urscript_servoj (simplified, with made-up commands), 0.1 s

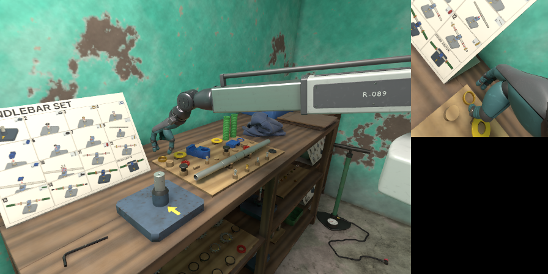R joints -31 81 238 -1 -44 2, 745 439 55, 0 1 -100, 87 50 0, 46, tips 15 17 122, 24 79 123, 6 78 122, -8 31 78, -18 32 71. Torso joints 687. Base. Camera -53 769 433, 78 -51 -36, -55 -84 2
servoj([-0.5446, 1.4150, 0.238, -0.0109, -0.7676, 0.0293])
rq_move(128)
set_thumb([0.015, 0.017, 0.122])
set_index([0.024, 0.079, 0.123])
set_middle([0.006, 0.078, 0.122])
set_ring([-0.008, 0.031, 0.078])
set_little([-0.018, 0.032, 0.071])
set_torso([0.687])
set_base([0.000, 0.000, 0.0000])

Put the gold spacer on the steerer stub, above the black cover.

servoj([-0.5449, 1.4130, 0.238, -0.0122, -0.7651, 0.0301])
rq_move(126)
set_index([0.024, 0.078, 0.123])
set_ring([-0.009, 0.031, 0.078])
